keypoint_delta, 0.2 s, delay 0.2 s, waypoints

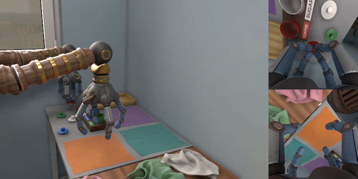R -111 402 799, 0 100 0, -46 0 89, 110, tips 0 -65 179, 65 0 178, 0 65 178, -64 0 179. L -363 475 1303, 0 100 0, -4 0 -100, 12, tips 0 17 175, 16 0 174, 0 -15 174, -16 1 174. Base. Camera 1341, 1 30 96, 100 -3 0

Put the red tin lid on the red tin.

R500500500501500495499501504t500500500i500500500m500500500r500500500 L549472492500501512499501487t500494497i489500493m500510495r511500494
